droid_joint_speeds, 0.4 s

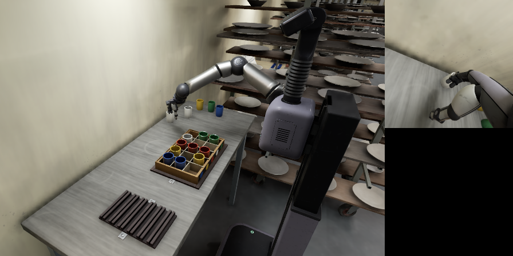R joints 118 16 39 77 -91 -57 94, 633 -123 111, -1 0 -100, 82 -57 0, 62, tips 13 2 105, 20 77 105, 6 77 105, -8 34 55. Torso joints 769. Base. Camera 37 860 696, 37 -78 -50, -89 -45 4

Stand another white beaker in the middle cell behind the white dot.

[-0.43, 0.06, 0.11, -0.99, 0.30, 0.25, -1.03, 0.22, 0.000, 0.000, 0.000, 0.000, 0.000, 0.000, 0.000, 0.000, 0.000, 0.000, 0.000, 0.000, 0.000, 0.000, 0.000, 0.000]
